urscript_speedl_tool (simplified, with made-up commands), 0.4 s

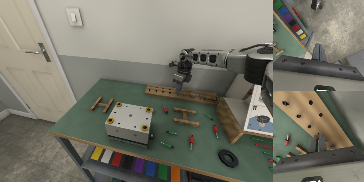R 248 389 535, 0 100 0, 69 0 73, 7. L -347 220 96, 0 100 0, -85 0 -53, 0. Base. Head -21 36. Camera 444, 0 59 80, 100 0 0

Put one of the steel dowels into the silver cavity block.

right: speedl(in_tool([0.026, -0.120, -0.059, 0.00, 0.00, -0.42]), a=5)
right: rq_move(255)
left: speedl(in_tool([0.000, 0.000, 0.000, 0.00, 0.00, 0.00]), a=5)
left: rq_move(243)
set_base([0.000, 0.000, 0.000])
set_head([0.00, 0.00])
